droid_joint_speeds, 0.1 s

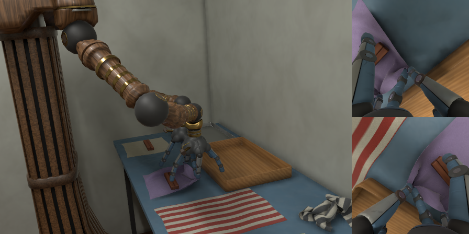R joints 66 62 -120 113 51 -77 -30, 503 -251 58, 0 0 -100, 0 100 0, 0, tips 0 -5 182, 116 0 177, 0 14 183, -115 0 177. L joints 23 40 -93 97 41 -94 -16, 502 -77 58, -1 0 -100, 0 100 0, 0, tips 0 3 181, 126 0 173, 6 -12 184, -129 0 171. Torso joints 512. Base. Camera 98 -1669 725, 22 94 -26, 97 -25 -8

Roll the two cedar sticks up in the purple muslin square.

[-0.06, -0.07, -0.01, -0.19, -0.03, 0.08, -0.07, 1.00, 0.000, 0.000, 0.000, 0.000, 0.000, 0.000, 0.000, 0.000, 0.000, 0.000, 0.000, 0.000, -0.05, -0.01, 0.02, -0.19, -0.02, 0.13, -0.09, 1.00, 0.000, 0.000, 0.000, 0.000, 0.000, 0.000, 0.000, 0.000, 0.000, 0.000, 0.000, 0.000, 0.001, 0.000, 0.000, 0.00]
